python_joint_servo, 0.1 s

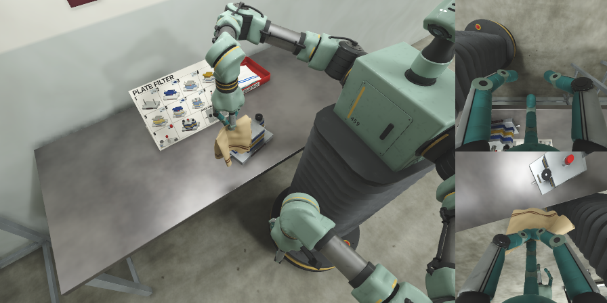R joints 109 43 -88 107 -116 124 59, 458 -211 346, 0 0 -100, -80 61 0, 0, tips 0 -6 147, 5 1 146, -10 6 147. L joints 91 37 -94 113 -124 104 82, 452 150 180, 0 0 -100, 78 63 0, 50, tips 0 33 147, 29 -17 147, -29 -16 147. Torso joints 461. Base. Camera 640 258 913, -19 -54 -82, -91 40 -5
right.servo_j([1.897, 0.758, -1.544, 1.869, -2.029, 2.161, 1.036])
right.gripper.move(0.000)
right.move_thumb(0.000, -0.006, 0.147)
right.move_index(0.005, 0.001, 0.146)
right.move_middle(-0.010, 0.006, 0.147)
left.servo_j([1.580, 0.646, -1.644, 1.973, -2.162, 1.815, 1.436])
left.gripper.move(0.050)
left.move_thumb(0.000, 0.033, 0.147)
left.move_index(0.029, -0.017, 0.147)
left.move_middle(-0.029, -0.016, 0.147)
torso.move(0.461)
base.move(0.000, 0.000, 0.000)

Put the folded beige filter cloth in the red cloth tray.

right.servo_j([1.920, 0.882, -1.541, 1.965, -2.027, 2.194, 1.072])
right.gripper.move(0.047)
right.move_thumb(0.000, 0.025, 0.122)
right.move_index(-0.031, -0.018, 0.109)
right.move_middle(0.029, -0.017, 0.110)
left.move_thumb(0.000, 0.034, 0.147)
left.move_index(0.028, -0.017, 0.147)
left.move_middle(-0.029, -0.017, 0.147)
